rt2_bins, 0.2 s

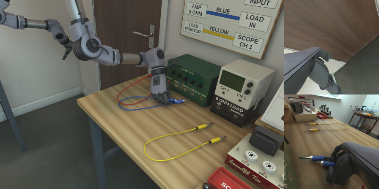R 305 -584 -1, 34 -28 -90, -82 -56 -14, 7, tips 15 31 108, 22 61 109, 5 44 74, -11 40 66, -27 37 60. L 195 244 -25, -12 32 -94, -99 -11 9, 96, tips 15 12 123, 26 -105 124, 5 -106 125, -16 -106 122, -40 -102 103. Base. Camera -325 -1095 542, 56 63 -54, 76 -65 3

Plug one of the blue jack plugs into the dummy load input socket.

0 128 128 128 128 128 128 247 128 128 128 128 126 128 128 128 128 128 128 128 128 128 128 128 128 128 128 128 128 0 128 128 128 128 128 128 128 128 128 128 128 128 128 128 128 128 128 128
